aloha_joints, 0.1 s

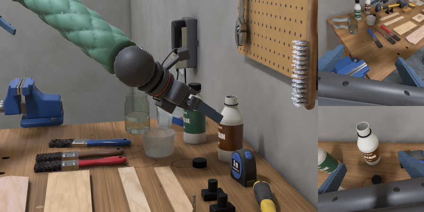R joints 124 -13 119 117 134 46 -101, 719 -677 134, 67 -45 -59, -54 -84 2, 110. L joints 69 35 -42 107 -72 70 -31, 742 17 280, 0 -89 -46, -99 6 -10, 110. Torso joints 550. Camera -315 -1192 454, 82 51 -26, 52 -86 -2
[1.204, 0.613, -0.739, 1.863, -1.256, 1.226, -0.542, 1.00, 2.169, -0.231, 2.084, 2.047, 2.340, 0.798, -1.769, 1.00, 0.550]

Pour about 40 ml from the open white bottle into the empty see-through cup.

[1.206, 0.613, -0.739, 1.863, -1.255, 1.227, -0.541, 1.00, 2.162, -0.240, 2.113, 2.036, 2.384, 0.752, -1.751, 1.00, 0.549]
